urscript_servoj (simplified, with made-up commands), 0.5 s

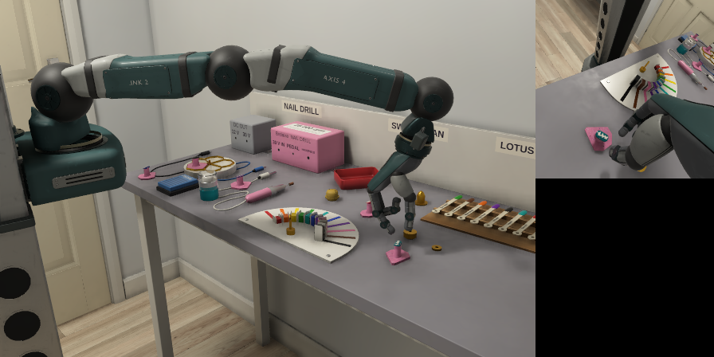R joints 38 79 26 93 -154, 550 -421 853, 5 -38 -92, -46 81 -36, 9, tips 15 30 124, 16 64 125, 6 43 74. Torso joints 624. Base. Camera -68 -1092 1273, 44 84 -34, 88 -48 -5
servoj([0.6647, 1.3741, 0.4517, 1.6205, -2.6836])
rq_move(232)
set_thumb([0.015, 0.030, 0.124])
set_index([0.016, 0.064, 0.125])
set_middle([0.006, 0.043, 0.074])
set_torso([0.624])
set_base([0.000, 0.000, 0.0000])

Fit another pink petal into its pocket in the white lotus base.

servoj([0.6653, 1.3841, 0.4315, 1.6221, -2.6992])
rq_move(231)
set_index([0.015, 0.063, 0.125])
